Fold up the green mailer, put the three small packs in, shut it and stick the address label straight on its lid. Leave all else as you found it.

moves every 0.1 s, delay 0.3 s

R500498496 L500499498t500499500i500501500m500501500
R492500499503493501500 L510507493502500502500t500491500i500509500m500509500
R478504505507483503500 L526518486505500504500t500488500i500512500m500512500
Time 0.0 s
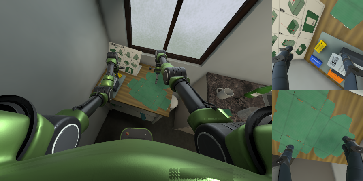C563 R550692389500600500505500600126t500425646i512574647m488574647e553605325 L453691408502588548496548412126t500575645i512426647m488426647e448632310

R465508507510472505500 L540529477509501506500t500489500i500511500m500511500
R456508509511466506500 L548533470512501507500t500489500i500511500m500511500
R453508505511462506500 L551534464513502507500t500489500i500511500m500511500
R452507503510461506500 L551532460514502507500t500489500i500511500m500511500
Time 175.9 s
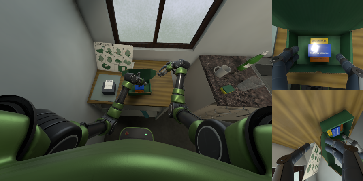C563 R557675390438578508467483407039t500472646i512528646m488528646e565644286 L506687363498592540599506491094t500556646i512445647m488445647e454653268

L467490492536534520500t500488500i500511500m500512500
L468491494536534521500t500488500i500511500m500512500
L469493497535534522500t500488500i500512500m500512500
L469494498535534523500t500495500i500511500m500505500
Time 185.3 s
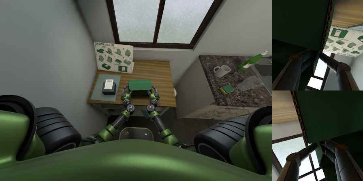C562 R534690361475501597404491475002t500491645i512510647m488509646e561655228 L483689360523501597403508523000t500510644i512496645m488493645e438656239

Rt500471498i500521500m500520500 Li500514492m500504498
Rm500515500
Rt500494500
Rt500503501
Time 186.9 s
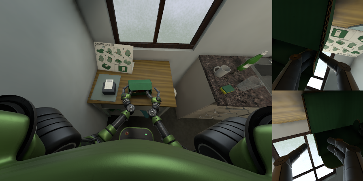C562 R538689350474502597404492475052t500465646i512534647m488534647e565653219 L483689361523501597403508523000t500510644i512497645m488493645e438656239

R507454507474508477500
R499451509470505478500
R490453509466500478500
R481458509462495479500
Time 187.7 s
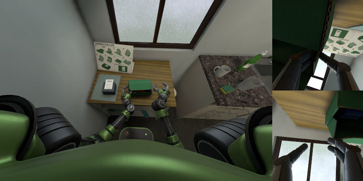C562 R550668352493549587404519482052t500465646i512534647m488534647e563653219 L483689361523501597403508523000t500510644i512497645m488493645e438656239

R450500504466469484500
R451501504469465485500
R453501504472463486500
R455501503476460487500
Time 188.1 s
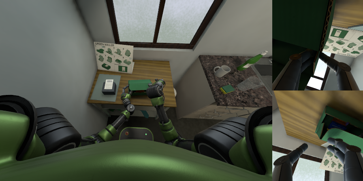C562 R537664354492581557414523454052t500465646i512534647m488534647e556656240 L483689360523501597403509523000t500510644i512497645m488493645e438656239

R456501503480458487500
R458502503483457487500
R459502503487456487500
R461502502490457488500
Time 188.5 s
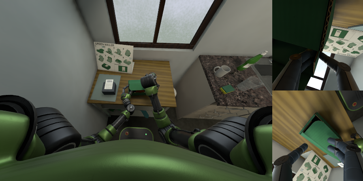C562 R522665354490596525441515420052t500465646i512534647m488534647e549655257 L483689360523501597403509523000t500510644i512497645m488493645e438656239

R472501501494468492500
hold
R494500500
hold
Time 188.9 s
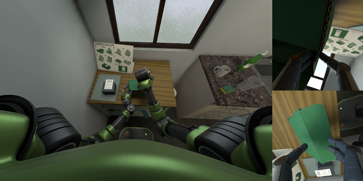C562 R509666355497600506485505401052t500465646i512534647m488534647e543652267 L483689360523501597403509523000t500510644i512497645m488493645e438656239

hold
hold
hold
hold
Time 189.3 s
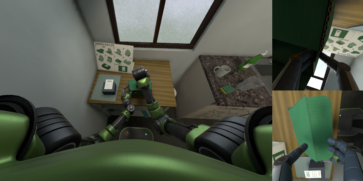C562 R505667355500600502501502400052t500465646i512534647m488534647e541651269 L483689360523501597403509523000t500510644i512497645m488493645e438656239

hold
R501500499 Lt500492497m500503499
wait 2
R500508499500498500500 Lt500496499i500508496m500502500
R500516500501497500500 Lt500499500i500501500m500501500
R501520499504497500500 Lt500502500i500499500m500499500
R501518498508498500500 L500502498t500503500i500498500m500497500
R501512497508499500500 L497501488t500504499i500497499m500496499
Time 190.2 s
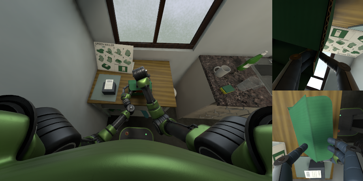C562 R505667355500600503501503400052t500465646i512534647m488534647e541652269 L483689360523501597403509523000t500511644i512496645m488493646e438656239

R500507497506499500500 L495500475t500509500i500487500m500491500
L492499465t500516501i500477500m500483500
Rm500501500 L488499462499499500500t500513502i500478501m500484501
L477498470495496501500i500487501
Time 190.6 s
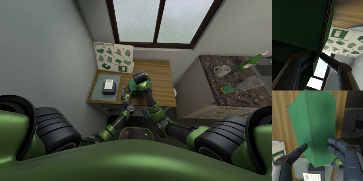C562 R505673355500600508504508400052t500465646i512534647m488534647e544653263 L483690359523501597403508523004t500513644i512494646m488491646e438656238

L464496482488492502500
L460494493478487503500
L464493501470484503500t500501500
L473493508463484501500m500499500
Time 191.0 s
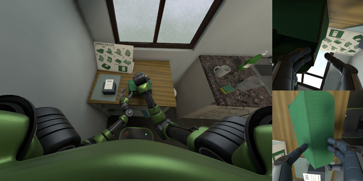C562 R505673355500599511505511401052t500465646i512534647m488534647e544654262 L480690349522503597403508522036t500527646i512472646m488475646e431654232

L481493514460485499500
L487494521457488495500
L492494527457492492500
L496495532457496488500
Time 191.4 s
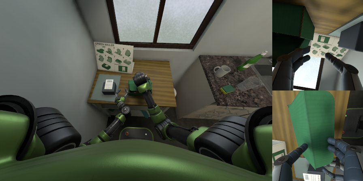C562 R505673355500599511505511401053t500465646i512535647m488534647e545654262 L468689349507529595401509505039t500528646i512472647m488473646e430653228

L498495537458500485500
L499495540460504481500
Ri500499499 L499494541462507478500
L500495541466510474500
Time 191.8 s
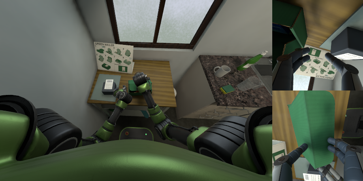C562 R505673355500599511505511401053t500465646i512535647m488535647e544654262 L463688356501568574402514488039t500529646i512472647m488473646e441656241

L501496540469512471500
Rm500499500 L505499537474515467500
Ri500501501 L509501535479517465500
L514503531486518463500
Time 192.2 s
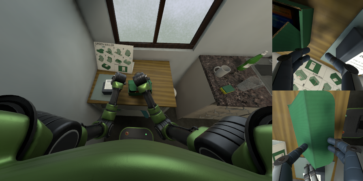C563 R505673355500599511504511401052t500465646i512534646m488535647e544654262 L464688368521589540406529484039t500529646i512472647m488473646e450654267

L518505529492519461500
L522507526498519460500
L526508525502518462500
L536511529504513471500
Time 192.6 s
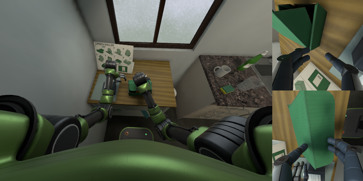C563 R505673354500599511505511401053t500465646i512535647m488535647e545654261 L467689378556582510419557488039t500529646i512472647m488473646e447646289

L547513532504508482500
Ri500499500 L555513525
L557512512
L553510499
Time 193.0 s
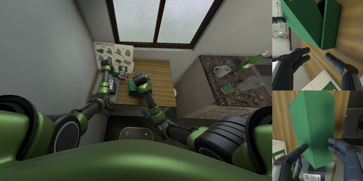C563 R505673354500599511505511401053t500465646i512535647m488534647e545654261 L475691386584554494446584501039t500529646i512472647m488472646e442638303

R501499499 L546508491
L533505485500499500500
L520502481
L510500484
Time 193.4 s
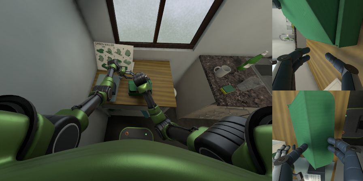C563 R505673354500599511505511401053t500465646i512535647m488534647e544654261 L492694392588547492453588504039t500529646i512472647m488472646e448631312

Ri500500499
hold
hold
hold
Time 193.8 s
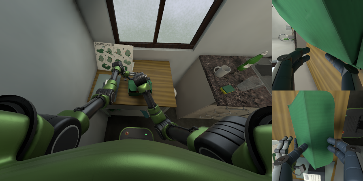C563 R505673354500599511505511401052t500465646i512534647m488534647e544654261 L500696388588547493453588504039t500529646i512472647m488472646e451635307

Ri500500501
hold
hold
L501499499
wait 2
R502504498508500501500 L501499498
R503509497516500501500
R503514498521500501500
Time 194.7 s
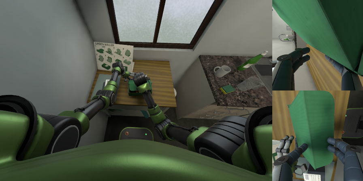C563 R505673354500599511505511401052t500465646i512534647m488534647e544654261 L500696387588547493453588504039t500529646i512472647m488472646e451636306

R502517500521500501500
R501519505515500501500
R501521509507500501500
R500523515497500500500
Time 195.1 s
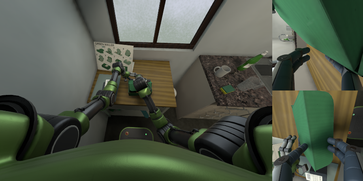C563 R506676355499597525504525403052t500465646i512534647m488534647e548655255 L501696387588547493453588504039t500529646i512472647m488472646e451636305

R500522517489500499500
R499516514489500499500i500500499 L500500499t500500499
R500509509
Rm500499500
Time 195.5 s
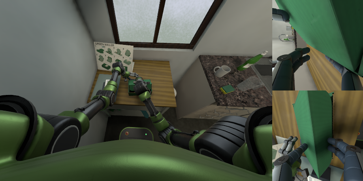C562 R506682358499595531504531405053t500465646i512535647m488535647e550656251 L500696387588547493453588504040t500529646i512472647m488472646e451636306

hold
Ri500498500
R500500500500500500500
Ri500497501m500497501
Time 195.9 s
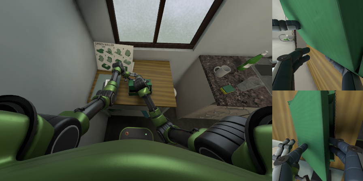C563 R506685360499597523504523403054t500465646i512536646m488536646e547655257 L501696387588547493453588504039t500529645i512472647m488472646e451636306

Lt500500501
R501501499501500500500t500497500i500499501m500499501 Lt500497501i500504500m500504500
R501507498505499501500m500499500 Lt500496500i500505500m500505500
R501515496510499501500 Lt500495500i500505500
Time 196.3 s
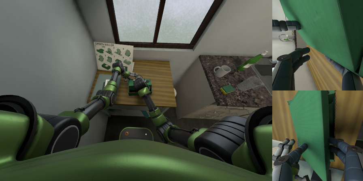C563 R505685361499598522504522403054t500465646i512536646m488536647e547655257 L500696387588547493453588504040t500529645i512472647m488472646e451636306

R501519492514499501500m500499499 Lt500494500i500505500m500504500
R501518488515500501500i500499500 Lt500495499i500502500m500502500
R501513486506500500500 Lt500490497i500506498m500506498
R501508486494500500500t500501500 Lt500484495i500510497m500511497
